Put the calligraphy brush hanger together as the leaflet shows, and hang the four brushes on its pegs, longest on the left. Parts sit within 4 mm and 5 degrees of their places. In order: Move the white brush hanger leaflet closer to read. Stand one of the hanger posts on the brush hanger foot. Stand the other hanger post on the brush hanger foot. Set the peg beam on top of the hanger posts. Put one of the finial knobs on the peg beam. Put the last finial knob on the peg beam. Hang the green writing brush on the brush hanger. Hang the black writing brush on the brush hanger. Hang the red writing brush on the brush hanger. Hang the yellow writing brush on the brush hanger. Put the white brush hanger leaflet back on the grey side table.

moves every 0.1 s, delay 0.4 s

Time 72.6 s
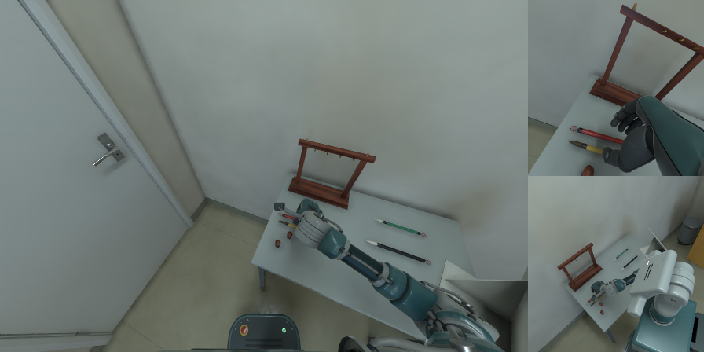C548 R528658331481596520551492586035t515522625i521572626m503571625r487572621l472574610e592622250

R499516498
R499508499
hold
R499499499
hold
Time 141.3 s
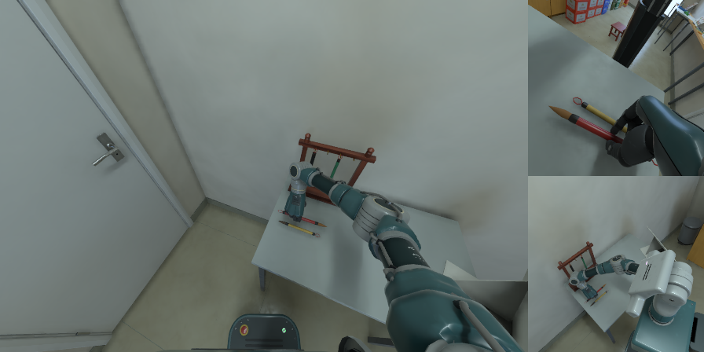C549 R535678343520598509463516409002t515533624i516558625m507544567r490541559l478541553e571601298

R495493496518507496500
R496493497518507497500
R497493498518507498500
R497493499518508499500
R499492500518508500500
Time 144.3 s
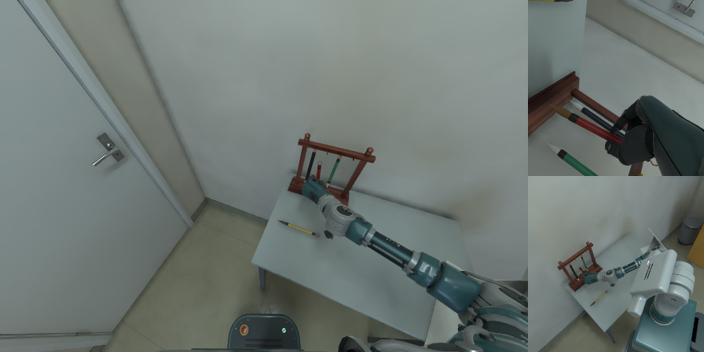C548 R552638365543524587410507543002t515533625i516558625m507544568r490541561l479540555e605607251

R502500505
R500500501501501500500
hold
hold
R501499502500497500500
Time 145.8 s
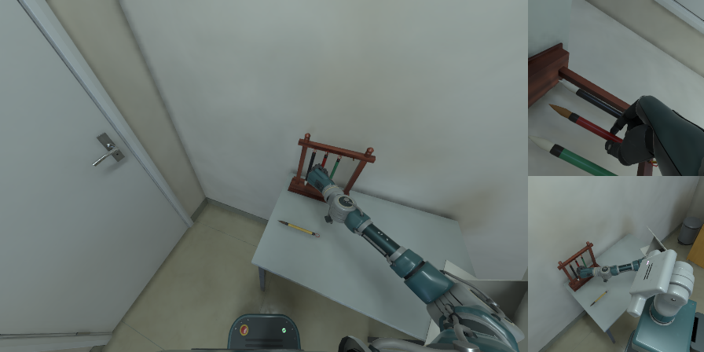C549 R558639379542517589410498543003t515533625i516558625m507544568r490541561l479540555e598615254

hold
Rt500502499i500498499
R499500499t500499500i500499500
Ri500501500
Rt500499500i500502500
Rt500498500i500503500
Rt500497500i499503500
Rt500496500i499506500m500500502r500500502l500500502
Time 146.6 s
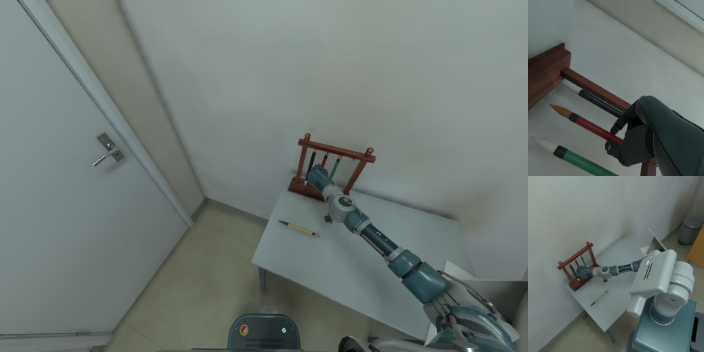C549 R558640379542517589410498543004t515532625i516558626m507544568r490541561l479540555e597616253

hold
Rt500499500m500501503
Rm500500502r500500502l500500502
Rm500500502r500500502
Rm500500502r500500502
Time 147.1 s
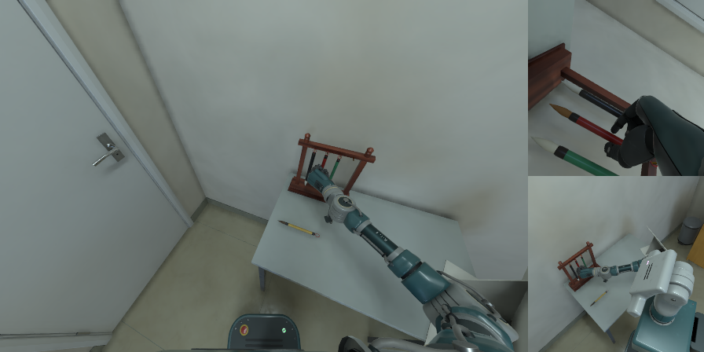C549 R558640379542517589410498543010t515529625i516563625m507544569r490541562l479540556e597616253

Rm500500502l500499501
Rr500499501
Rm500500502r500499501
R497498495l501500501
R494497488r500500501l501500501
R491496483
R490495481499502501500m499499500
R490497482498504504500t500499500
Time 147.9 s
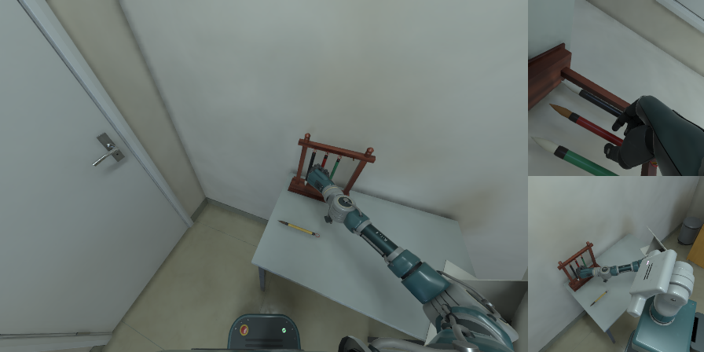C549 R558640379542517589410498543012t515528625i515566625m507544573r490540565l478539559e597616253

R490500483497507508500
R489503483496510511500e495507494
R489506483495511513500
R490508485495512514500
R491511487494513515500
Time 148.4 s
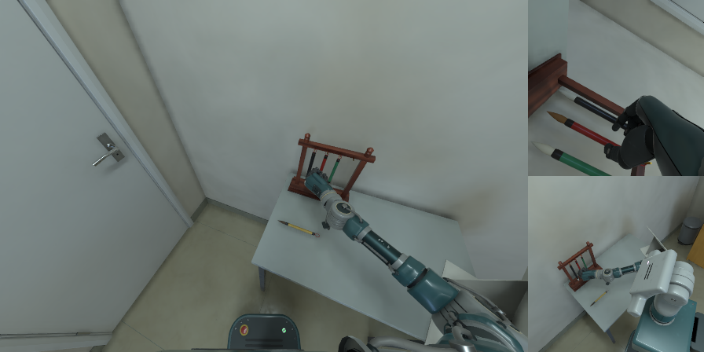C548 R554639371545521587412495547012t515528625i515566625m506543574r490540566l479539560e599616249

R491512487494513514500
R492512488494513514500
R493512488494512514500
R493511489495512514500
R493511489495513514500
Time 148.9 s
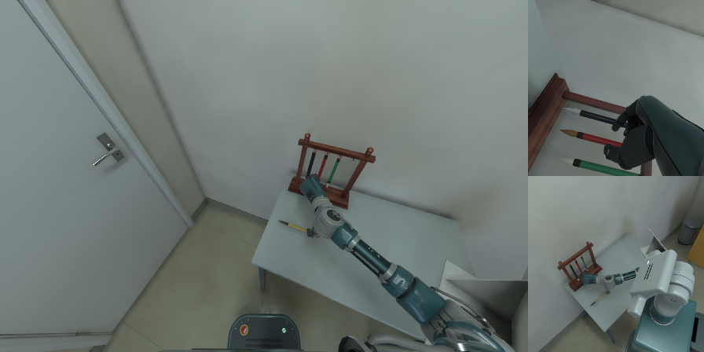C548 R550644363554542573427480565012t515527625i515566625m506543574r490540566l479539560e592623246

R493511489494513514500
R493511488494513514500
R493511488495513514500
R493510488495513514500
R494510488495513514500e485508496
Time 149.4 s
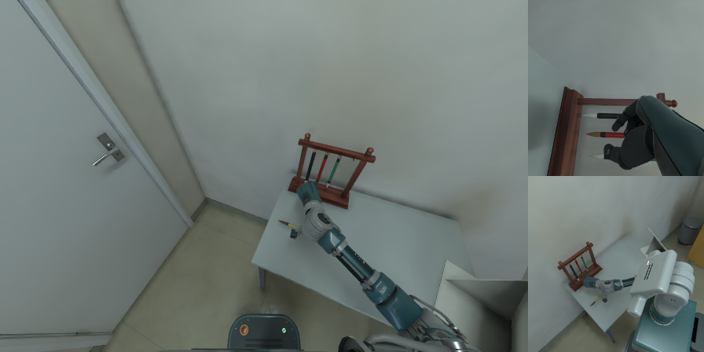C548 R547652356554563555450472582012t515527625i515566625m506543574r490540566l479539560e582630243

R494509488494513514500e485507496
R494509488494512514500e483507496
R493509487495512514500e482508494
R493509486495513513500e483507494
R493509486494513514500
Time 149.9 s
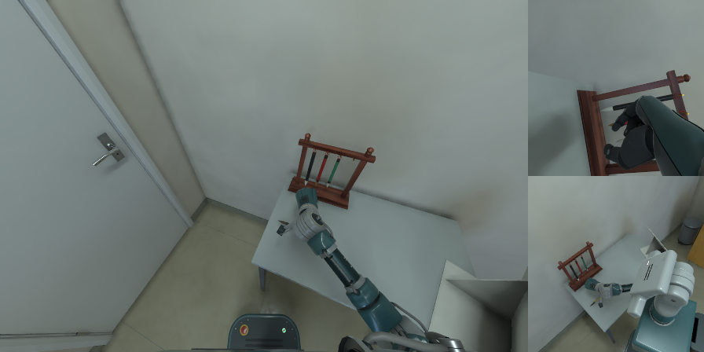C548 R544658350546581536478471593012t515527625i515566625m506543574r490540566l479539560e573635241

R493510487494513514500
R494511487494513514500
R494512486494513513500
R495513487495512513500
R496515489495512513500
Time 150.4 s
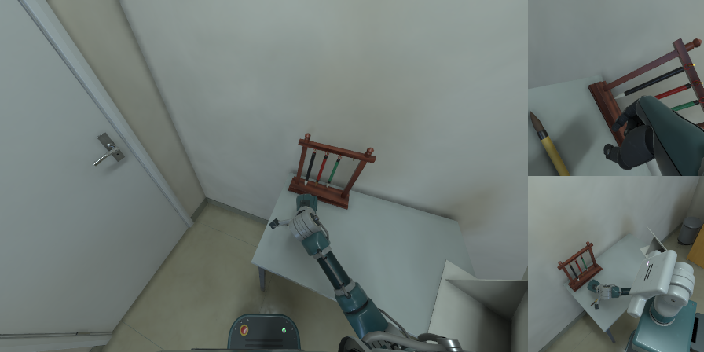C548 R540664343528594518507480598012t515527625i515566625m506543574r490540566l479539560e563639237

R497516491495510511500e493502497
R498516494496508509500e504499501
R499515497498506506500e508498502
R499513499499503503500e505499501
R499509499
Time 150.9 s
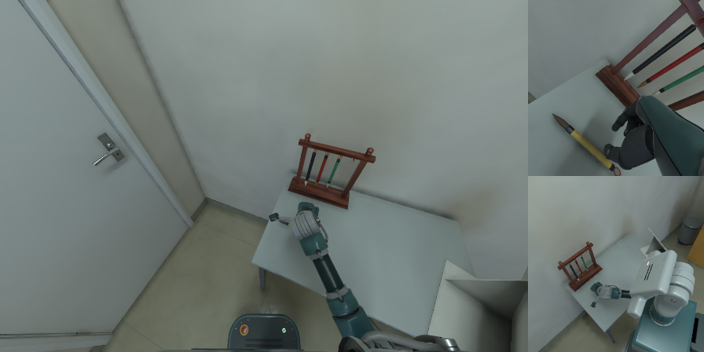C548 R537672336507600504532494595012t515527625i515566625m506543574r490540566l479539560e556641234

R499504499500500500500
hold
hold
R500503499
R501507500
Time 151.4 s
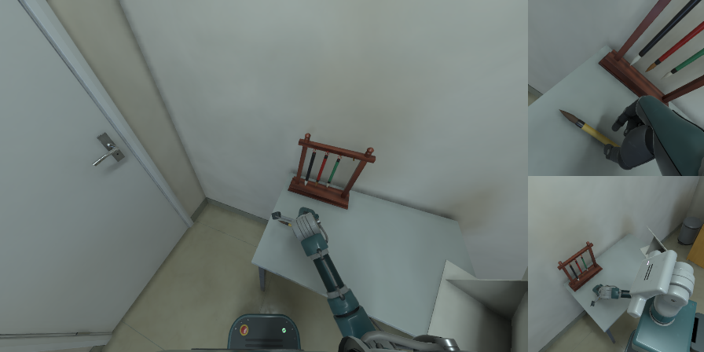C548 R536678335499600500538500592012t515527625i515566625m506543574r490540566l479539560e558641234

R501511500
R501512500
R500511499
R499508499
R499504499
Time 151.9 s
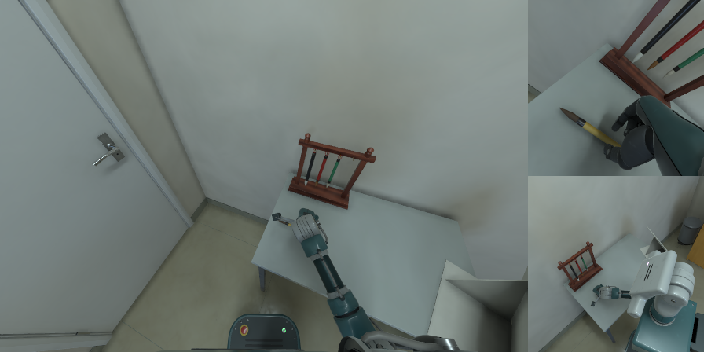C548 R537681335499600500538500592012t515527625i515566625m506543574r490540566l479539560e558641234

hold
Rt500504500i500498500
Rt500506500i500495500
hold
Rt500506500i500494500
R499501499t500506500i500494500
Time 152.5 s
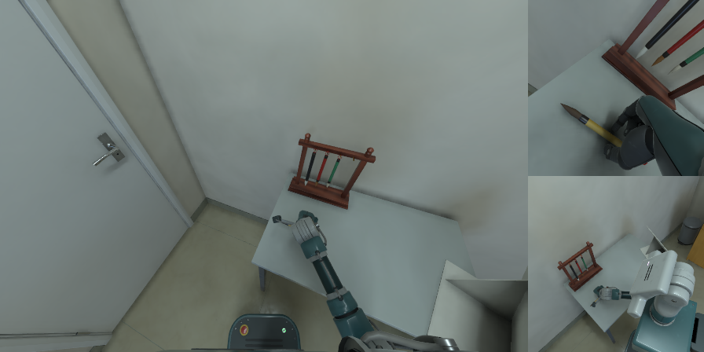C548 R537685335499600500539500592012t515527625i515565625m506543574r490540566l479539560e558641234

Ri501494500
Rt500506500i501493500
Rt500503499i501495499
Rt501507498i502491497m500500498r500500498l500500498
Rt501508497i502490496m501500497r500500497
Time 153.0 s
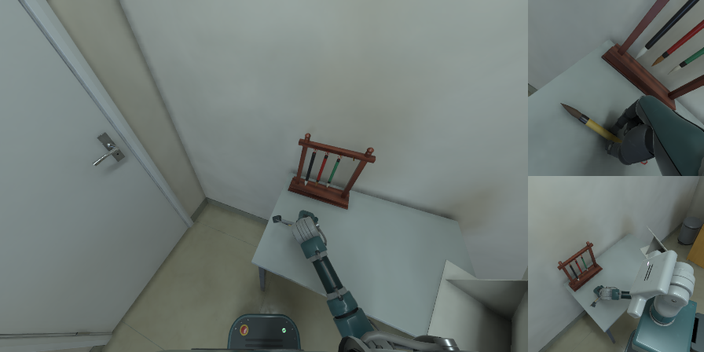C548 R537684336499600501539500592001t515535625i515560626m506543574r490540566l479539560e558641234

Rt501510497i502488496l501500497
Ri501489497m500500497r500500497
Rm500500497r500500497l501500498
Rm500500497l500500498
Rm500500497r500500497l500500498
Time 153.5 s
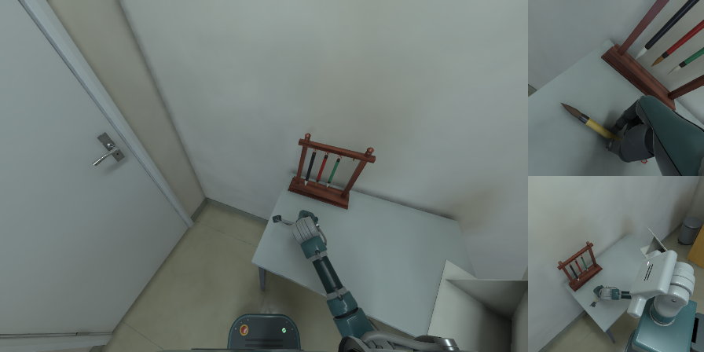C548 R537684336499600501539500592000t515537625i516558626m506543571r490540564l479539558e558641234

R499500498
R499494498m500500497r500501497l500501498
R499487499
R498482501502497496500
R497481502503495492500m500501499r500501499l500501499
R496480505504494488500
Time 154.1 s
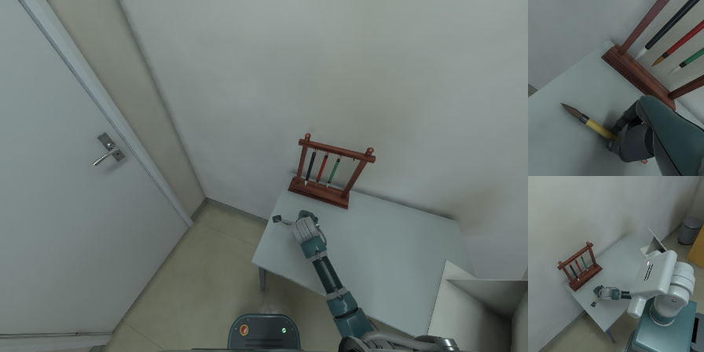C548 R537684335499600500539500592000t515537625i516558626m506543567r490540560l479540554e558641233

R496479510505493486500
R496481513506492484500
R497483515506492483500
R497486516507493483500
R498487517508493483500e505497514
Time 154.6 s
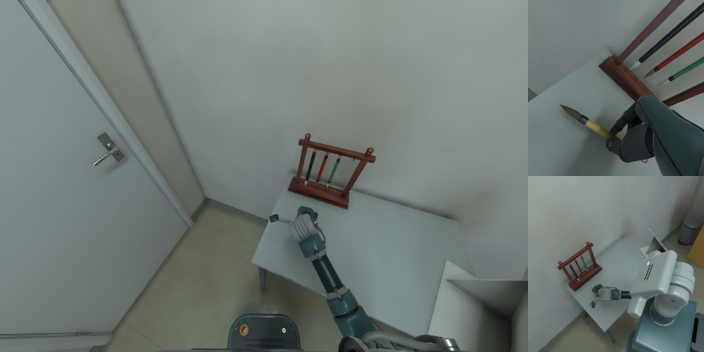C548 R537675337512599505531491595000t515537625i516558626m506544565r490542558l478541552e558640236

R499489517508492483500
R501490517509492484500
R501492516509492485500
R502491516509491485500
R503491515509491485500
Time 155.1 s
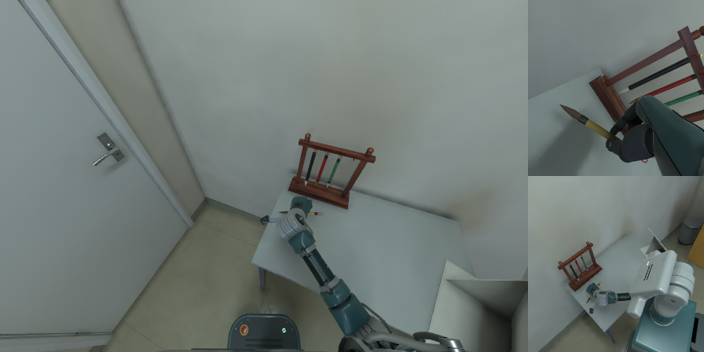C548 R537667346539590520513473595000t515537625i516558626m506544565r490542558l478541552e560639243

R505492514510491485500
R506493513510490486500
R507493512510489486500
R508492511510489486500
R509492510509489487500
